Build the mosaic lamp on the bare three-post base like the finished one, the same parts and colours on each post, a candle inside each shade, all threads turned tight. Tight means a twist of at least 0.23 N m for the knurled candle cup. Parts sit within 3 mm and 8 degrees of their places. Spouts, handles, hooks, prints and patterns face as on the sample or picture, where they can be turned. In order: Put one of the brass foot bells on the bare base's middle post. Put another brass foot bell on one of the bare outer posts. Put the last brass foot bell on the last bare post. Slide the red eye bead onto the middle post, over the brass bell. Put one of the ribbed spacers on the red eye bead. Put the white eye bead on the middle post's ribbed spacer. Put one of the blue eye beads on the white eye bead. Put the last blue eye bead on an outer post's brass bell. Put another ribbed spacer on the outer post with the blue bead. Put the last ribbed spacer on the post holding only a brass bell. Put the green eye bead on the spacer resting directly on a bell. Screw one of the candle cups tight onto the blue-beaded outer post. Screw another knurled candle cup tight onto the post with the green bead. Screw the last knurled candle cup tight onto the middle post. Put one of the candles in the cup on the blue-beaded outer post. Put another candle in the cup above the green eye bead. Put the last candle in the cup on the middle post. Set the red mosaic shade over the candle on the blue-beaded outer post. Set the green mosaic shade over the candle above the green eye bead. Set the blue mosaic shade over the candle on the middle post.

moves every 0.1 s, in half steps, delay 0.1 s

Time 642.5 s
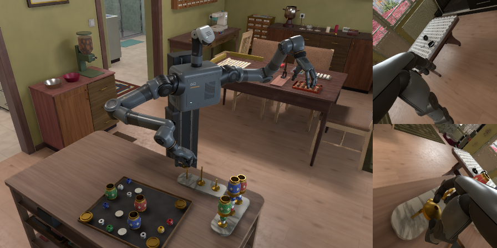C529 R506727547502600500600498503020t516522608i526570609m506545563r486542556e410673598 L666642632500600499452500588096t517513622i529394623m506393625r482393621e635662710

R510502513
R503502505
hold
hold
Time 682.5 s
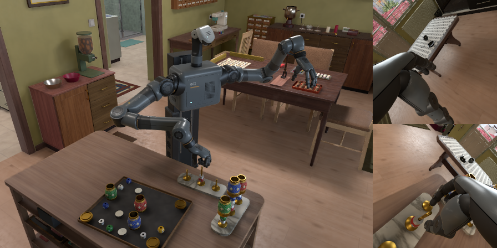C529 R524719540500600500598500478018t517523623i526570625m506545570r487540564e420675582 L665642632500600499452500588096t517513622i529394623m506393625r482393621e635662710

R500486500r500500502
hold
Rm500500501
R500500500
hold
Re511530506
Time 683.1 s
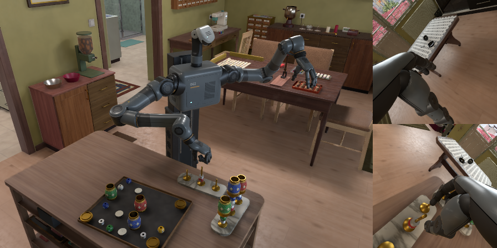C529 R524715540500600500598500478019t516522623i526571625m506543575r487540566e420673582 L665642632500600499452500588096t517513622i529394623m506393625r482393621e635662710

Re520560514
R500500500499500502500e526570519
Re537588525
Re538578526
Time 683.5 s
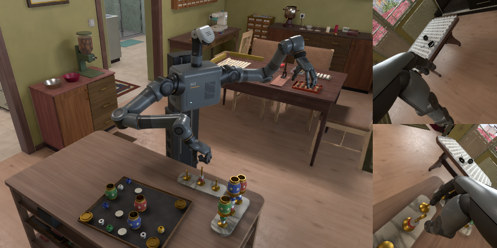C529 R524715540500600500598500479019t516522623i526571625m506544575r487540566e425687586 L665642632500600499452500588096t517513622i529394623m506393625r482393621e635662710

Re541564523
Re542558521
hold
Re512512504
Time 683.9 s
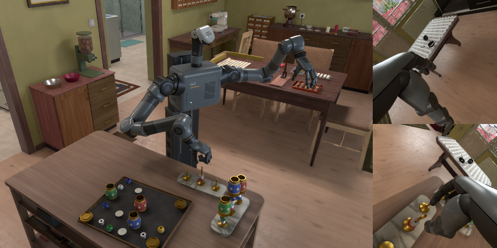C529 R524715540499600499598500478019t516522623i526571625m506544575r487540566e431698590 L665642632500600499452500588096t517513622i529394623m506393625r482393621e635662710

hold
hold
hold
R489496494t500497500i500503500
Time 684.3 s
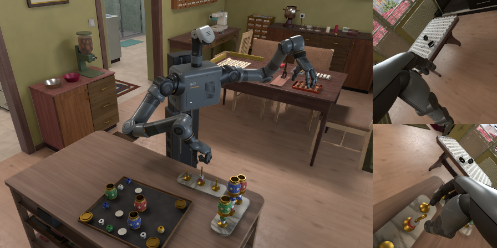C529 R524715540499600499598501478019t516522623i526571625m506544575r487540566e433699590 L665642632500600499452500588096t517513622i529394623m506393625r482393621e635662710

R473494489
R451500481501496498500
R431508474501492498500
R413514471500490500500
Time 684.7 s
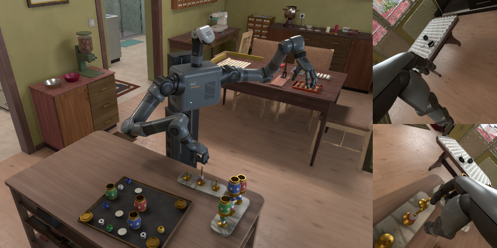C529 R518714537500600500598500480023t516520623i526574625m506544575r487540566e430698592 L666642632499600499452500588096t517513622i529394623m506393625r482393621e635662710

R404516469500490500500
R400518470500490500500
R399520475502490501500
R398522479502490501500e481494526
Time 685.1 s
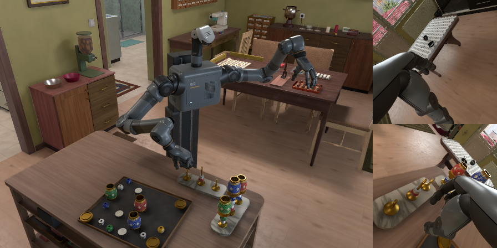C529 R495718530500600500599500488023t516519623i526574625m506544575r487540566e421694600 L665642632500600499452500588096t517513622i529394623m506393625r482393621e635662710

R399522482499490502500
R398524486499488502500
R397522491502488501500
R397524494502490501500
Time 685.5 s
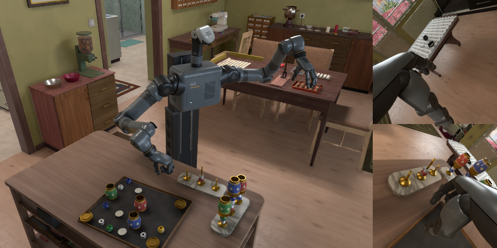C529 R476723527500600499600500496023t516519623i526574625m506544575r487540566e418693605 L665642632500600499452500588096t517513622i529394623m506393625r482393621e635662710

R397524496500490500500
R398526502500488500500
R398526505500488503500
R398528508500490503500
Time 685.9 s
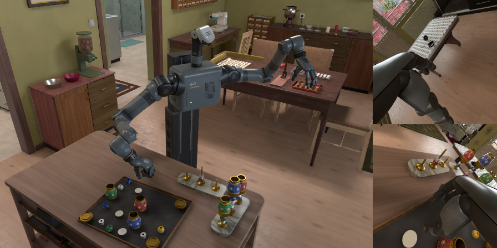C529 R453728526501600500600499504023t516519623i526574625m506544575r487540566e415691608 L665642632500600499452500588096t517513622i529394623m506393625r482393621e635662710

R400528512500490500500
R411528515500490500500
R425526513500492503500
R447522511500496503500
